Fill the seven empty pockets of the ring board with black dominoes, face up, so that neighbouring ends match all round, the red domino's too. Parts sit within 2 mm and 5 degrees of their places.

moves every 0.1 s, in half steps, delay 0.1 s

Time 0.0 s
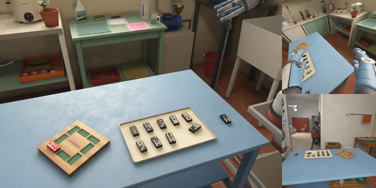C535 R583565491412547511520515597126t518426647i518574647m482574647r482426647e657501399

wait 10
B500505500
B500518500
B500534500
B500543500
B500540500
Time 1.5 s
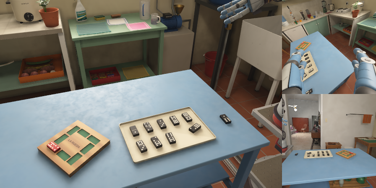C535 R585565483412547511520515597126t518426647i518574647m482574647r482426647e659501394

B500527500
hold
hold
hold
R492506498500498500500t500503500i500497500m500497500r500503500 B500501500
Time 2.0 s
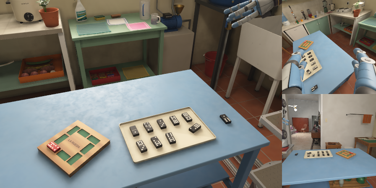C535 R588565475412547511520515597126t518426647i518574647m482574647r482426647e663501382

R484512497501494498500t500507500i500494500m500494500r500506500
R469524492503490499500t500509500i500491500m500491500r500509500
R453536489503486497500t500510500i500490500m500490500r500510500
R440552479503480497500t500509500i500489500m500489500r500511500
R431562472504476495500t500507500i500489500m500489500r500511500
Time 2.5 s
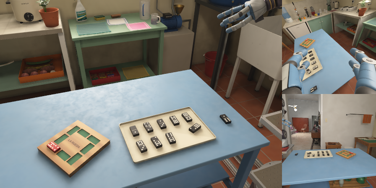C535 R581571472413548505513513598109t518437647i518563647m482563647r482437647e663500387

R429566465506476495500t500505500i500489500m500489500r500511500
R432568462506476494500t500505500i500489500m500489500r500511500
R437568455504476493500t500506499i500489499m500489499r500511499
R440570452504476493500t500507500i500489495m500489495r500511495
R443570447505476491500t500508500i500489491m500489491r500511491
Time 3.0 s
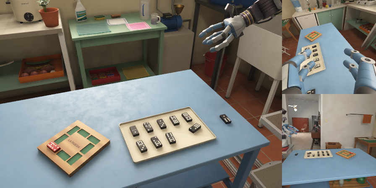C535 R564588462416553489493509599083t518447647i518546646m482546646r482454647e658498404

R448570444507476492500t500509499i500489487m500489487r500511487
R452570439507476492500t500509496i500490488m500490488r500510488
R457572436507476492500t500509492i500490492m500490492r500510492
R462572434506478489500t500509489i500495496m500495496r500505496
R469572432506476489500t500509488
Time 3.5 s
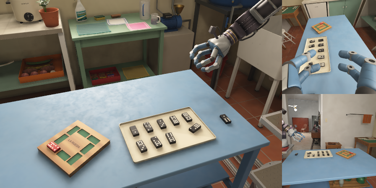C535 R552606447424560476473504596052t518461641i518529631m482529631r482471631e647499416

R474572429507476490500t500510491i500496499m500496499r500504499
R479572428507476490500t500509495i500497500m500497500r500503500
R484570424507476490500t500503501i500499500m500499500r500501500
R489570423507474490500t500497503i500495499m500495499r500505499
R494570425510474488500t500496499i500499500m500499500r500501500
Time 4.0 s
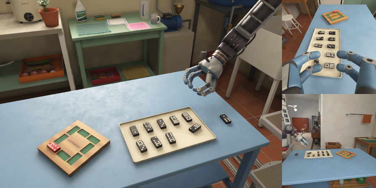C535 R547624428436569465454502589037t518472632i518526630m482526630r482474630e633503422

R499568429510474488500t500501498
R505558439507478490500
R505548449506482494500
R504530466504488495500t500504500
R503520478503492497500t500503500
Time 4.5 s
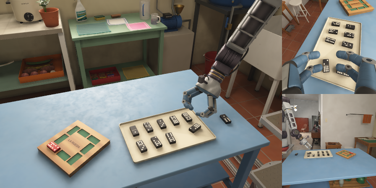C535 R548639412449576460438500578036t518472631i518525630m482525630r482476630e619507422

R503508490
hold
hold
hold
R502518501500498500500
R502536501
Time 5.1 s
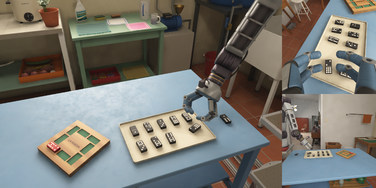C535 R548641410450577459436500577034t518475631i518525630m482525630r482475630e617508421

R503544499498498499500
R504540499
R504536499500498500500
R502532501
R502524501
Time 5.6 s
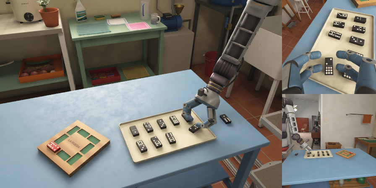C535 R549651410451577458435500576034t518475631i518525630m482525630r482475630e608513426

R500518500
R501510498
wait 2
Rt500502500i500499500m500499500r500501500
Rt500505500i500495500m500495500r500505500
hold
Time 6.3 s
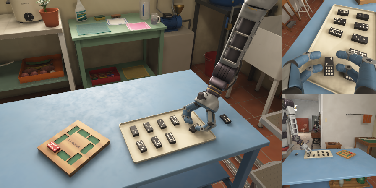C535 R549654410451577458435500576033t518475631i518525630m482525630r482476630e604516427

Rt500504500i500495500m500495500r500505500
Rt500503500i500495500m500495500r500505500
hold
Rt500502499
Rt500499500i500499500m500499500r500501500
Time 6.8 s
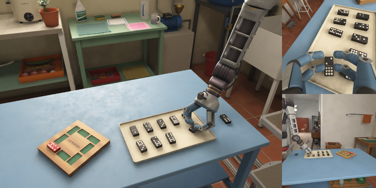C535 R549654410451577458435500576020t518481631i518518630m482518630r482482630e604516427

Rt500500498i500497498m500496498r500504498
Rt500502498i500494497m500493496r500507496
Rt500505497i500491495m500490495r500510495
Ri500493497
hold
Ri500499500
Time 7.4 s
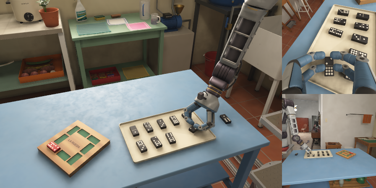C535 R549654410451577458435500576008t518485628i518509626m482518630r482483630e604516427

Rt500498503i500508504m500498500r500502500
hold
Ri500507504
hold
Rm500497500r500503500
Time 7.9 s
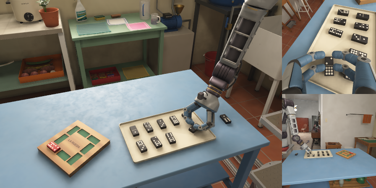C535 R549654410451577458435500576016t518484630i518516630m482517631r482483631e604516427

hold
Rm500497499r500503499
hold
Rm500496498r500504498
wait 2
R500498500
R500492500m500495497
R497480497499500502500r500505497
R488466492497498503500
R459452477491494503500m500495497
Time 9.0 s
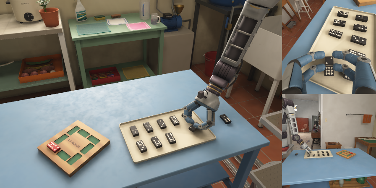C535 R549652410451576458435500576016t518484630i518516631m482517631r482482632e605515427

R428446463483490501500m500494497r500506497
R402454452482488497500
R388468448484486491500
R380480450488484490500r500507496
R376488453490484491500m500493497
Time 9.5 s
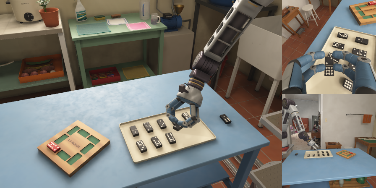C535 R528641399458572444428511568016t518484630i518516631m482517631r482483631e603515422

R376492455494488492500
R375496457498490493500
R375496459501490496500m500492496r500507496
R374498460503492497500r500508496
R375500463506494500500
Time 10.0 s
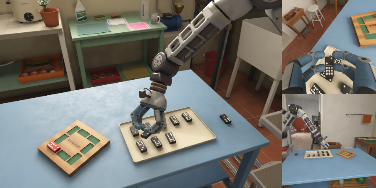C535 R497639387470573439421518559016t518484630i518516631m482518631r482483631e586527417

R375502463506496502500
R377504465507498504500m500491495
R377506464507500504500
R379506466508502507500r500509496
R380510467508502509500
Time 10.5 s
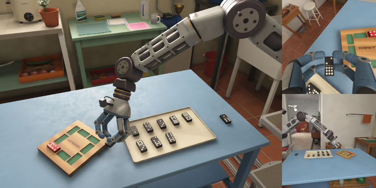C535 R467640378471577442420514558016t518484630i518516631m482517631r482483631e569546411

R388510471509504511500m500490495
R395514473507504513500r500509495
R414514479504506514500r500510495
R434516483503504511500
R457512491503504509500
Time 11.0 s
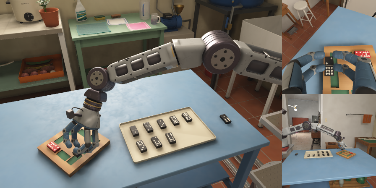C535 R442644371464577448421503561016t518484630i518516631m482517631r482483631e557571406

R475516494m500489494
Rr500511494
R496504499
hold
hold
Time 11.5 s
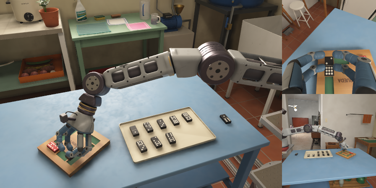C535 R437646370461577449421500562016t518484630i518516631m482517631r482483631e554580404

Rm500488494r500512494
hold
R500508500m500488493
R501520498503498497500
R501528496m500487493
R499522496503498499500r500513493
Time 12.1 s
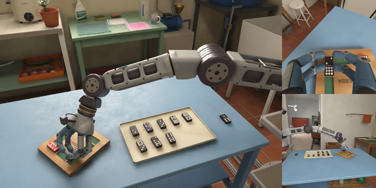C535 R437649370462578450421501561016t518484630i518516631m482517631r482483631e554582404

R501512498
R500510500
Rt500496500i500504500m500491493r500509493
Rt500493500i500508500m500495494r500505494
Rt500492500i500509500m500498494r500502494
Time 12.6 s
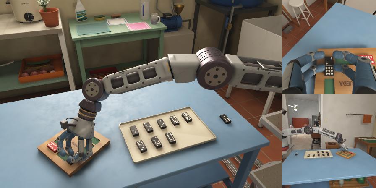C535 R437652370462578450420500561019t518482630i518517631m482517630r482482630e553584404

R500500500m500499496r500501496
Rm500500497r500500497
Rm500501499r500499499
Rm500503500r500498500
Rm500504502r500496502
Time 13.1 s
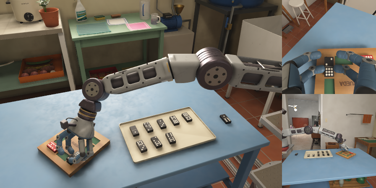C535 R437652370462578450420500561034t518475630i518525631m482518626r482481626e553584404

Rm500505504r500495504
Rm500505504r500495504
hold
hold
R504492501
R511482504503498499500
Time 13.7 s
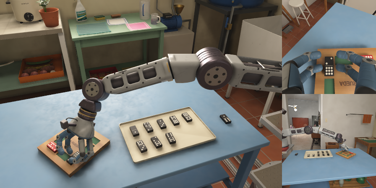C535 R437652370462578450420500561034t518475630i518525631m482525630r482476631e553584404

R527472508506496500500
R546472514509494499500
R571472522513490498500
R589476530518486497500
R607478534519482500500
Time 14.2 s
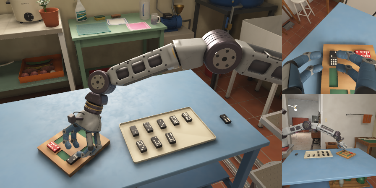C535 R446646373465581453418497557034t518475630i518525631m482525630r482475631e558567404

R614482536519480500500
R622488538519476500500
R623492541521474500500
R627494542519472500500
R628496540519472500500
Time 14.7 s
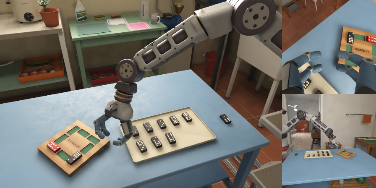C535 R474642382471587461409488540034t518475630i518525631m482525630r482475631e574539406

R627498542517472499500
R627498542516472497500
R629500545512470495500
R629500543512470495500
R629504545510470495500
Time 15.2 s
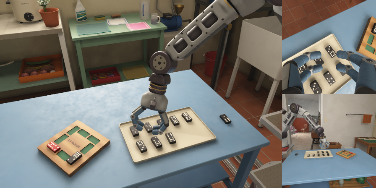C535 R507641393479592467403484515034t518475630i518525631m482525630r482475631e591522410

R629504545508470494500
R628506546505470491500
R628504546501472490500
R626506546499474489500
R627506548497476491500
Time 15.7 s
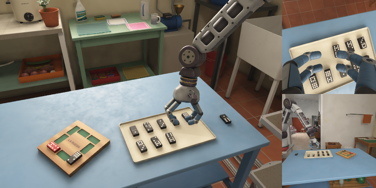C535 R539642405491595469401487490034t518475630i518525631m482525630r482475631e606512414

R627510548493478487500
R627512548490482486500
R624514547486486485500
R617516547481490486500
R598520541479496487500
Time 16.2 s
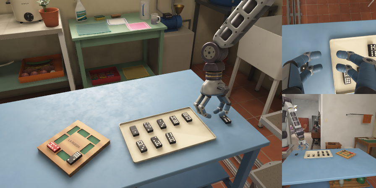C535 R571645416505592462404494474034t518475630i518525631m482525630r482475631e616508422

R578522533481500488500
R548520521487500489500
R526518512490500491500
R509512505
hold
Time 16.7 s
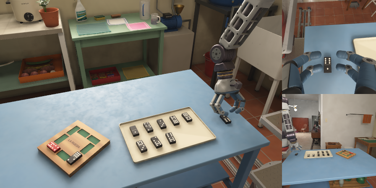C535 R589649423514585449404499472034t518475630i518525631m482525630r482475631e615511433

hold
R500500500
hold
R499508502
R501524504500498500500
R501534504
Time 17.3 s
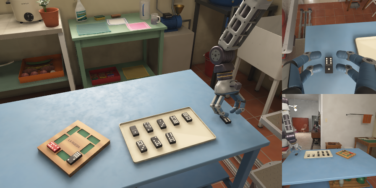C535 R589651423514585449404500472034t518475630i518525631m482525630r482475631e614512434

R501530503
R500520500
hold
hold
hold
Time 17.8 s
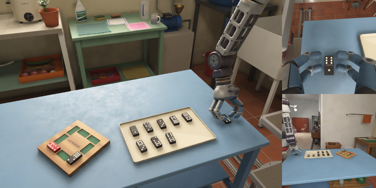C535 R589656424515585449404500472034t518475630i518525631m482525630r482475631e609516437

Rt500505500i500496500m500497500r500504500
Rt500507500i500495500m500495500r500505500
Rt500506500i500495500r500505500
Ri500495500m500495500r500505500
Ri500495500m500495500r500505500
Rt500501500
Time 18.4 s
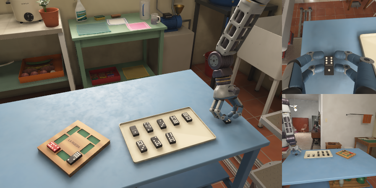C535 R589656424515585449404500472022t518482630i518520631m482520630r482480631e609516437

Rt500502500r500502500
Rt500500499i500498499m500497499r500503499
Rt500502498i500495497m500494497r500507497
Rt500503497i500491495m500490494r500510494
Rm500490495r500510495
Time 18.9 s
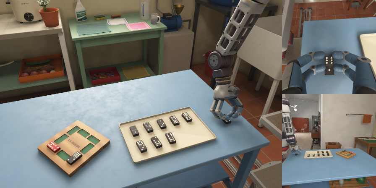C535 R589656424515585449404500472015t518483629i518514629m482518631r482483631e609515437

Rt500502499i500496498m500491495
Rt500499503i500506504m500498500r500501500
Rt500498503
Rm500497500
Rr500502499
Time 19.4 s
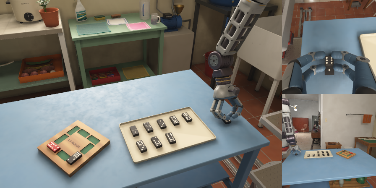C535 R589656424515585449404500472013t518484630i518514630m482518631r482483631e609515437

R500498500m500497499
R500492500i500501500m500497499
R500478500r500503499
R500464500m500496498
R499452502
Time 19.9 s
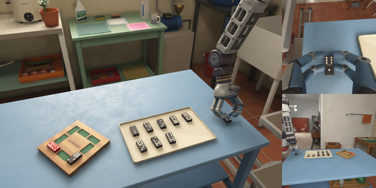C535 R589653424515585449404500472016t518484631i518516630m482517631r482483631e611514436

R500452500r500504498
R500462500m500496498
R500476500
R499488502m500495498r500505498
R500496500
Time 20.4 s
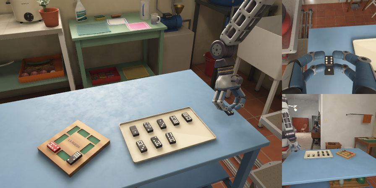C535 R589644424515585449404500472016t518484631i518516630m482517631r482482631e619509431

Rm500495497r500505497
hold
Rm500494497r500506497
B500497500
B500486500
Rr500507497 B500470500
Rm500493497 B500455500
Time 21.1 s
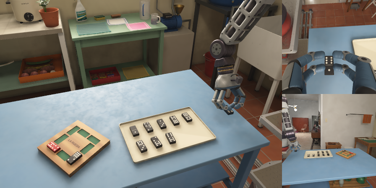C535 R589644425515585449404500472016t518484631i518516630m482517631r482482631e619509432

B500444500
B500438500
Rr500508496 B500437500
Rm500492496 B500442500
B500451500
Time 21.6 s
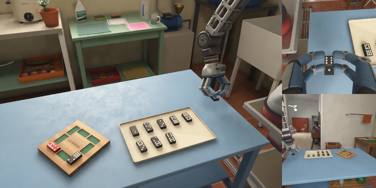C535 R580644451515585449404500472016t518484631i518516630m482517631r482482631e610509458

Rr500509496 B500464500
B500480500
hold
hold
Rm500491495r500510495
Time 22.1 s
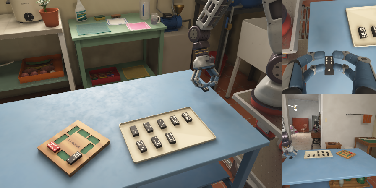C535 R575644466515585449404500472016t518484631i518516630m482517631r482483631e605509473

hold
hold
R497492497503500503500m500490495
R487482494506500506500
R466472483513498511500r500511495
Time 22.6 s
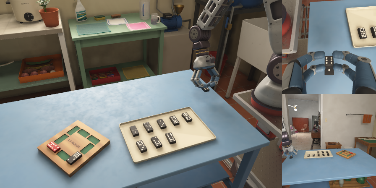C535 R575643465514586450404499472016t518484631i518516630m482517631r482483631e605509472

R439472473519498512500
R411474457523500514500
R392480451523506514500m500489494r500511494
R381486446519510512500r500512494
R377492445515514513500
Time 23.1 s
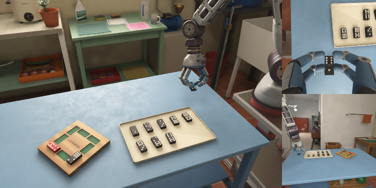C535 R555637457504594466404494472016t518484631i518516630m482517631r482483631e609505460

R374496446509518511500
R374498446505522510500m500488494
R374500448503526509500
R374502448500528508500r500513493
R373502450498528506500
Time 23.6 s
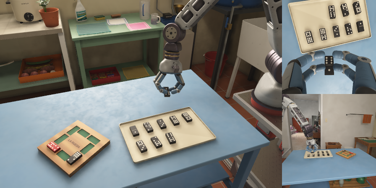C535 R524636443491596473401488488016t518484631i518516630m482517631r482483631e597509453

R371506449494528505500m500487493
R371506449492530504500
R373508452491532503500
R373508452491532503500r500514492
R373508452489530501500
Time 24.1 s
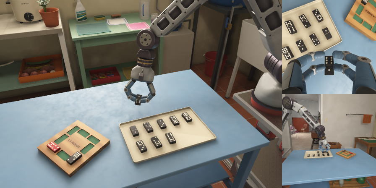C535 R492637430482594472402486514016t518484631i518516630m482517631r482483631e579520448

R375510452487530500500
R374512454485530500500m500486492
R376514455484530499500r500515492
R378516455484528499500
R382518457484526499500
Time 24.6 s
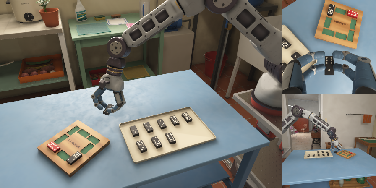C535 R460639417476591466409490539016t518484631i518516630m482517631r482483631e561537444

R385520458484524499500m500485492r500515491
R394522465484522499500
R403522468484520499500
R422522474487516502500r500516491
R441524480491512503500m500485491
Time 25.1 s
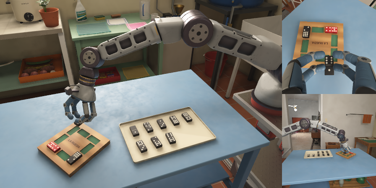C535 R434644407471587460418499557016t518484631i518516630m482517631r482483631e545565440

R464518489493506502500m500484491
R479518493
R492510498497502501500r500516490
Rr500517490
hold
